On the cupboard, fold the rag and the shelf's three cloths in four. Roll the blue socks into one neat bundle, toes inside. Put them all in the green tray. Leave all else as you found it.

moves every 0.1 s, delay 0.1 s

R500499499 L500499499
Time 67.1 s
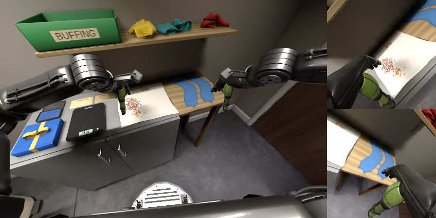C548 R559578337500600500492500600096t515488623i521606624m504606625r487607622l472604602e615508263 L457581333500600499508499400096t515512623i521394624m504394625r487393622l472396602e388552287

B504497506
B513490520
B525481537
R502502504 B536474552
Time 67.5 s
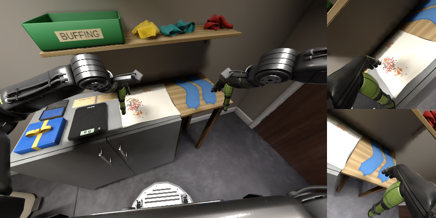C548 R559577340501600501491499600096t515488623i521606624m504606625r487607622l472604602e616508264 L456581334501600500509499400096t515512623i521394624m504394625r487393622l472396602e389552289

B542471559
L501501503 B542471559
B536474551
B526481539
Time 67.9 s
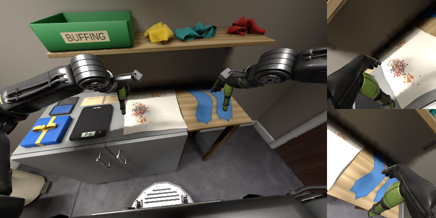C548 R557581346500600500491500600096t515488623i521606624m504606625r487607622l472604602e612510267 L455583340500600498509498400096t515512623i521394624m504394625r487393622l472396602e386554293

B513491521
hold
hold
hold
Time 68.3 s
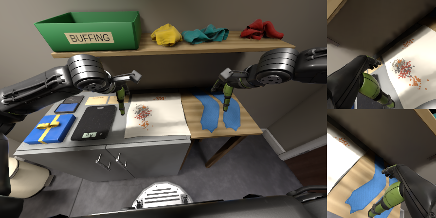C548 R561579341501600500492500600096t515488623i521606624m504606625r487607622l472604602e618508266 L459582335500600499508499400096t515512623i521394624m504394625r487393622l472396602e390553289

hold
hold
hold
hold
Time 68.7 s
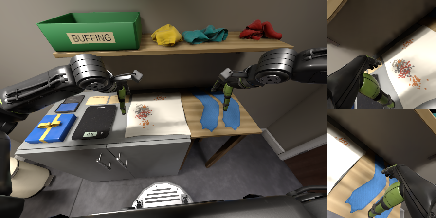C548 R562579343500600500492500600096t515488623i521606624m504606625r487607622l472604602e618509268 L460582337500600499508499400096t515512623i521394624m504394625r487393622l472396602e391553291

hold
hold
R501499500
R505499500500502500500
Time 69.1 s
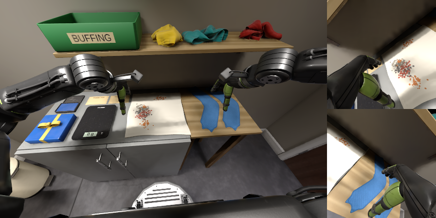C548 R562579343500600500492500600096t515488623i521606624m504606625r487607622l472604602e618509268 L460582337500600499508499400096t515512623i521394624m504394625r487393622l472396602e391553291

R511498499501504500500
R515496499502505501500 L500499499
R519496498502506501500e509507487
R523497498501507501500e510509485
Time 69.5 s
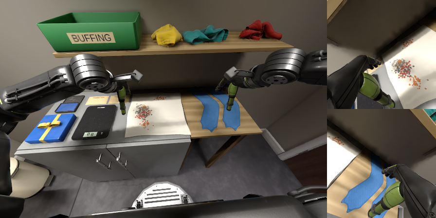C548 R568578343499600502498498600096t515488623i521606624m504606625r487607622l472604602e621511265 L460582337500600499508499400096t515512623i521394624m504394625r487393622l472396602e391553291

R525498497501508501500e511513484
R527500496501508502500e512517483
R526501495501509503500e514521482
R524504495501509503500
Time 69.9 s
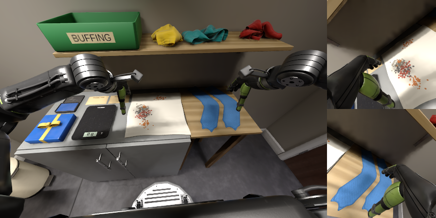C548 R578578342497600503508497600096t515488623i521606624m504606625r487607622l472604602e626517258 L460582337500600499508499400096t515512623i521394624m504394625r487393622l472396602e391553291

R521508494500508504500
R517510494499507505500e512532489
R511513496499506505500e511536494
R505515497499505505500e508535498
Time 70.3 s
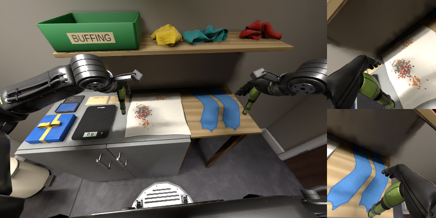C548 R588583340489599504522498598096t515488623i521606624m504606625r487607622l472604602e632530252 L460582337500600499508499400096t515512623i521394624m504394625r487393622l472396602e391553291

R498516499498503505500e506536503
R490516501498501505500e504538510
R483516502498499504500
R477514504498497503500e498534520 Le500500501
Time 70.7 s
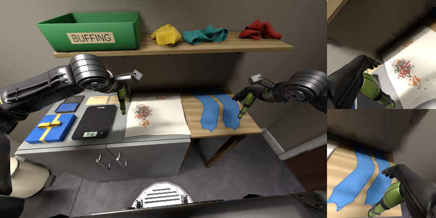C548 R585590340481598502525503597096t515488623i521606624m504606625r487607622l472604602e634546253 L460582337500600499508499400096t515512623i521394624m504394625r487393622l472396602e391553291

R472512506498495502500e496530525
R469507508499493501500e493525527
R466504507499492499500e491521530
R465502506500492498500e488515532
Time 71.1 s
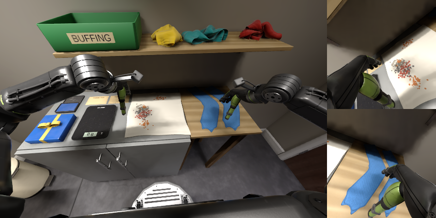C548 R575595343479598498518506598096t515488623i521606624m504606625r487607622l472604602e632559263 L460582337500600499508499400096t515512623i521394624m504394625r487393622l472396602e391554291

R466499507501492497500e487509532
R467497506501492496500e486504532
R470495505501492495500e486500530
R473494503502493494500e486498527
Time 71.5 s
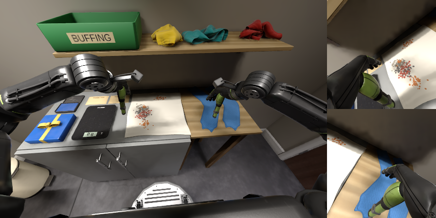C548 R559595346485599496505505600096t515488623i521606624m504606625r487607622l472604602e627563277 L460582337500600499508499400096t515512623i521394624m504394625r487393622l472396602e391554291

R476493503503494494500e487495524
R479493502502494494500e487494522
R483493501502495494500e489494518
R487494501502496495500e491493514
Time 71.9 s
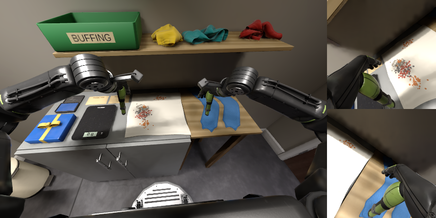C548 R549593348494600498495502600096t515488623i521606624m504606625r487607622l472604602e621562288 L460582337500600499508499400096t515512623i521394624m504394625r487393622l472396602e392554291

R490495501502497496500e494496510
R493496500502497498500e494496507
R496497499501498499500
hold
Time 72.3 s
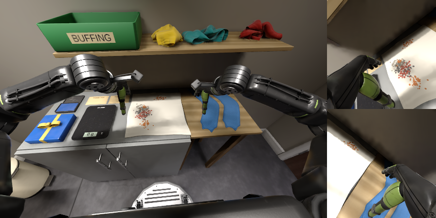C548 R546591348500600500491500600096t515488623i521606624m504606625r487607622l472604602e617559293 L460582337500600499508499400096t515512623i521394624m504394625r487393622l472396602e392554291

hold
hold
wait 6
Re500497500 L499500499e500497499
Re500495499 Le499495498
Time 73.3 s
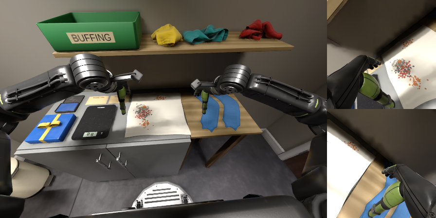C548 R546591348500600500491500600096t515488623i521606624m504606625r487607622l472604602e617559293 L460582337500600499508499400096t515512623i521394624m504394625r487393622l472396602e392554291

R499499498e500493499 Le499494498
R499500498e500491499 L500500499e499493498
Re500491498 Le499494498
Re500489498 Le499491497
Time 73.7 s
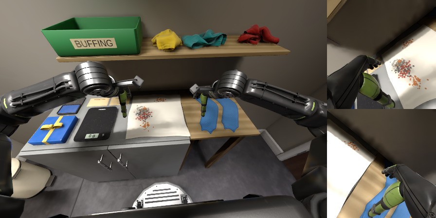C548 R542598346500600500492500600096t515488623i521606624m504606625r487607622l472604602e613562290 L456588336500600499508499400096t515512623i521394624m504394625r487393622l472396602e387557289

Re500488498 Le498490497
Re500489498 Le499492497
Re500488498 Le499491497
Re500487498 Le499490497
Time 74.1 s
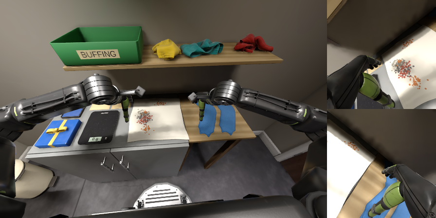C548 R545604345500600500491500600096t515488623i521606624m504606625r487607622l472604602e617563288 L459595333500600499508499400096t515512623i521394624m504394625r487393622l472396602e389560286

R500498499e499489499 Le499491497
Re499492499 L499499500e499493498
Re499494500 Le500495498
Re499495500 Le500496499
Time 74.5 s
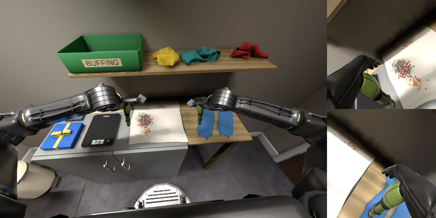C548 R545613343500600500492500600096t515488623i521606624m504606625r487607622l472604602e617567285 L459604333500600499507499400096t515512623i521394624m504394625r487393622l472396602e389565285

L500498499
hold
hold
hold
R498500501t500501500r500497500l500498501 L499502501t500499500r500503500l500502501
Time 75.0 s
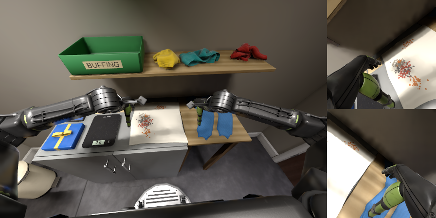C548 R544614345500600500492500600096t515488623i521606624m504606625r487607622l472604602e616568286 L458605334500600499508499400096t515512623i521394624m504394625r487393622l472396602e388565286

R495503503t500507502i500496501m500498500r500495500l500496502 L499507505t500493502i500504501m500502500r500506500l500504502
R492508507t500504501m500495500l500498501 L498514510t500496501m500505500r500504500l500502501
R490512511t500506501i500494501m500495500r500495500l500499501 L497519514t500494501i500506501m500505500r500505500l500501501
R489515514t500503500i500496500m500495500 L497523518501500500500t500497500i500504500m500505500
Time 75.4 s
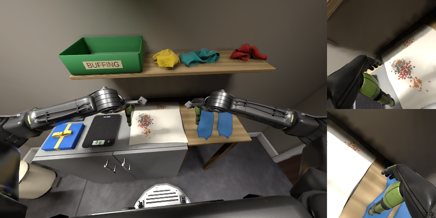C548 R542616347500600500492500600095t515493624i521602625m504604625r488602622l472601604e614569288 L458609337500600499508499400095t515507624i521398625m504396625r488398622l472399604e388567286

R488516516t500504501i500498500m500499500r500495500l500495503 L497525520t500495501i500503501m500501500r500505500l500505503
R486515517t500516501i500492501m500496500 L497525522501500500500t500483502i500508502m500505501
R486515518t500504500i500495500m500495500r500495500 L497524523t500497500i500504500m500505500r500505500
R487514518m500495500l501498501 L497521522i500500499l501502501
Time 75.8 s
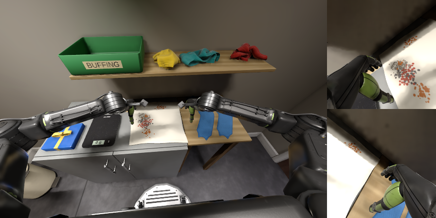C548 R537623354500600500492500600082t515500626i521596626m504600625r488597622l472597606e608574293 L457620346500600499508499400082t515499626i521404627m504401626r488404622l472403606e390572286

R488512518t500498499i500498499m500495500r500495500l501498501 L497517521t500504498i500503498m500504499r500505500l501502501e509504506
R490509518i500497500m500495500r500496500l500497501 L497512521t500500499i500502499m500505500l500503501e509502507
R490507519t500502500i500495500m500495500r500495500l500496502 L498509522t500497500i500504500m500505500r500505500l500504502e510503507
R490506520t500503500i500496500m500495500r500496500 L498508522501500500500t500495500i500505500m500505500r500504500e511503508
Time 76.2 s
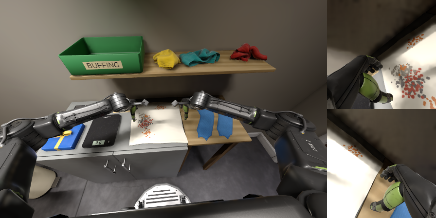C548 R532630362500600500492500600074t515503625i521591625m504592625r488591622l473594607e600577298 L455629356500600499508499400075t515498624i521409625m504407625r488409622l473406607e394575289

R489505521i500496500m500495500r500495500l500493501 L498507523m500505500r500505500l500507501e512502509
R490506522t500503500i500496500m500495500l500494501 L497507524t500496500i500505500m500505500r500504500l500506501
R490505523t500503500i500495500m500495500r500495500l500494500 L498506524t500496500i500505500m500505500r500505500l500506500
R491504521t500503500i500495500m500495500l500497500 L498505523t500496500i500505500m500505500l500503500
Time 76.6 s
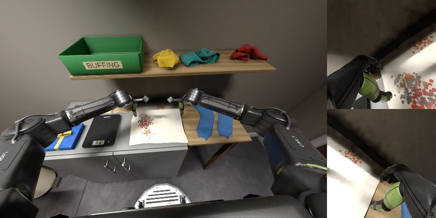C548 R527633372500600500492500600065t515506625i521585625m504586625r488585622l472587609e592579303 L454633367500600499507499400065t515494624i521414625m504414625r488415622l472413609e399576292

R492503520t500509500i500495500m500495500r500495500l500495500 L498504521t500496500i500505500m500505500r500505500l500505500
R494503518t500501500i500499500m500498500r500496500 L498503518t500496500i500504500m500505500
R495503516t500508499i500495499m500497499r500495500l500495500 L499502516t500496500i500505500m500505500r500505500l500505500
R497502513t500503500i500495500m500495500r500496500 L499501514t500496500i500504500m500505500r500504500
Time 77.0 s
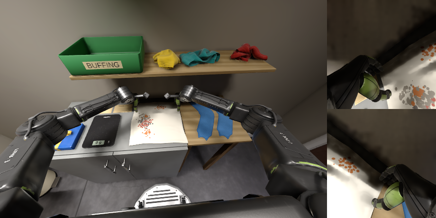C548 R524635381500600499492501600053t515512625i521580625m504580625r488580622l472581609e585580307 L454636377500600499507499400053t515489625i521421625m504420625r488420622l472419609e405577295

R497501512t500504500i500495500r500495500l500495500e488497506 L499501513t500496500i500505500m500505500r500505500l500505500
R498501511t500504500i500496500m500496500 L499501511t500496500i500504500m500504500r500504500
R499501509t500505500i500497500m500496500 L499501510t500495500
R499501506t500505500 L499500507t500495500
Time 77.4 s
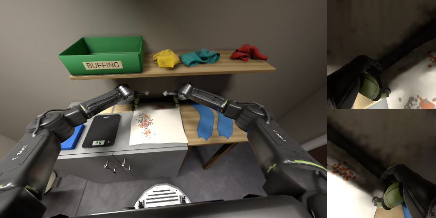C548 R522637387500600500492500600043t515516625i521574625m504575625r488574622l472575609e580579309 L453637383500600500508500400042t515484625i521427625m504427625r488426622l472425609e409577298

R499500504t500507499i500497500 L500499504t500494499i500503500m500502500
R500499502t501513497i500493499m500496499 L500499501t500489498i500506499m500503499
Rt499500500i500501500m499500500 L500499500t499500500i500499500m499500500
Rm500501500 Li500497500m500499500
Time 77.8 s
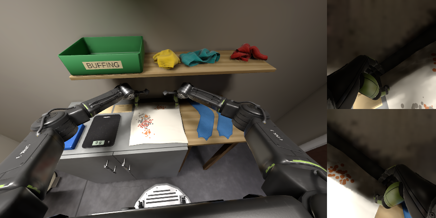C548 R522638390500600500492500600029t516526623i521569625m504572625r488573622l472575609e578579310 L453637386501600500508500400031t515476624i521430625m504429625r488427622l472425609e411577299

Lt500505501
Rt500497500
hold
L500498498
L500498497
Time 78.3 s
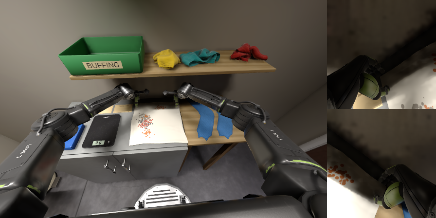C548 R522637390500600500492500600036t515521624i521572625m504572625r488573622l472575609e578579310 L453638386500600500508500400036t515479624i521428625m504428625r488427622l472425609e411577299

hold
hold
hold
R500501498 L500501499
R500503496500501499500 L501503499500499501500
